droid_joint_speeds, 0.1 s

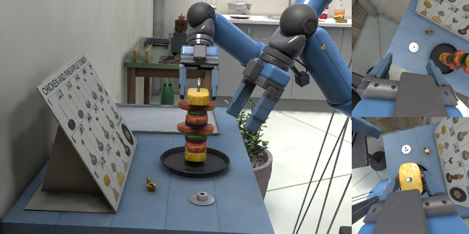R joints -24 29 93 29 -98 -46, 558 113 196, 10 58 -81, 98 -18 0, 69. L joints 17 9 128 6 -109 -8, 504 325 199, 46 5 -88, 10 -100 0, 94. Torso joints 680. Base. Camera 778 1197 474, -14 -94 -30, -99 14 3

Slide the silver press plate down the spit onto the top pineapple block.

[0.10, 0.01, 0.25, 0.06, -0.26, 0.06, 0.27, -0.01, -0.01, -0.25, 0.09, 0.16, -0.13, 0.00, 0.000, 0.000, 0.000, 0.00]
